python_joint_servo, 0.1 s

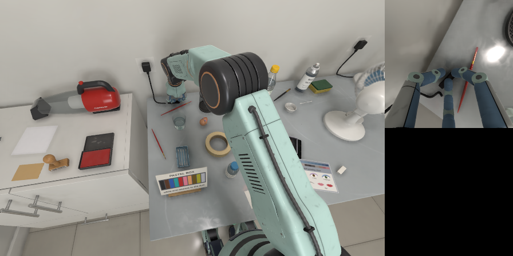R joints -16 45 66 -11 42 -158, 653 173 26, 28 0 -96, -96 -1 -28, 15, tips 0 -17 146, 13 7 146, -13 6 146. Torso joints 147. Base. Head -10 56. Camera 53 197 635, 55 -10 -83, -17 -98 0
arm.servo_j([-0.279, 0.787, 1.158, -0.192, 0.738, -2.761])
arm.gripper.move(0.015)
arm.move_thumb(0.000, -0.017, 0.146)
arm.move_index(0.013, 0.007, 0.146)
arm.move_middle(-0.013, 0.006, 0.146)
torso.move(0.147)
base.move(0.000, 0.000, 0.000)
head.move(-0.176, 0.976)

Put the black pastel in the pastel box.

arm.servo_j([-0.282, 0.782, 1.142, -0.180, 0.772, -2.760])
arm.gripper.move(0.040)
arm.move_thumb(0.000, -0.024, 0.146)
arm.move_index(0.027, 0.017, 0.148)
arm.move_middle(-0.025, 0.017, 0.148)
